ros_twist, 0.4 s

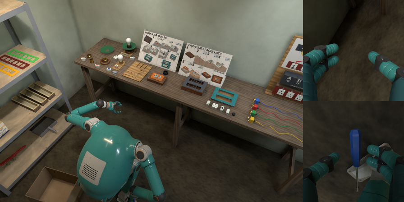R -22 -232 163, 1 1 -100, -74 67 0, 46, tips 0 -32 145, 12 31 146, -12 30 146. L 499 273 592, 63 -36 -69, -75 -51 -42, 50, tips 0 34 145, 12 -33 146, -12 -33 147. Base. Camera -511 -703 2171, 58 35 -73, 52 -86 0

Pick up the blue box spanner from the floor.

right_twist: {linear: {x: 0.012, y: 0.025, z: -0.056}, angular: {x: 0.00, y: 0.00, z: 0.00}}
right_gripper: {position: 0.039}
right_thumb: {thumb_x: 0.000, thumb_y: 0.010, thumb_z: 0.000}
right_index: {index_x: 0.000, index_y: -0.006, index_z: -0.002}
right_middle: {middle_x: 0.000, middle_y: -0.007, middle_z: 0.000}
left_twist: {linear: {x: 0.000, y: 0.000, z: 0.000}, angular: {x: 0.00, y: 0.00, z: 0.00}}
left_gripper: {position: 0.050}
left_thumb: {thumb_x: 0.000, thumb_y: 0.000, thumb_z: 0.000}
left_index: {index_x: 0.000, index_y: 0.000, index_z: 0.000}
left_middle: {middle_x: 0.000, middle_y: 0.000, middle_z: 0.000}
cmd_vel: {linear: {x: 0.000, y: 0.000}, angular: {z: 0.000}}
